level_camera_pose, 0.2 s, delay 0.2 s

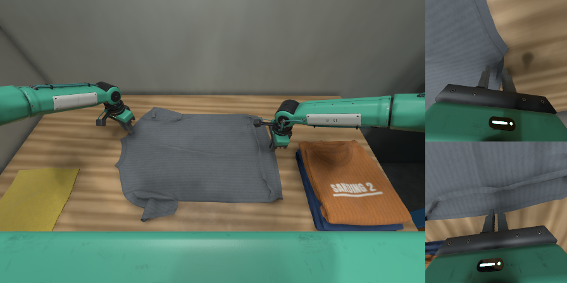R 255 665 440, 0 100 0, -2 0 100, 8. L -386 665 541, 0 100 0, -89 0 46, 26. Base. Head 0 54. Camera 1510, 0 82 58, 100 0 0
R564666360500600500498500600008 L403666385500600500411500546026 B500500500 E500500

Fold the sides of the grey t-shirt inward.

R563661355500600500498500600023 L407660378500600500419500558031
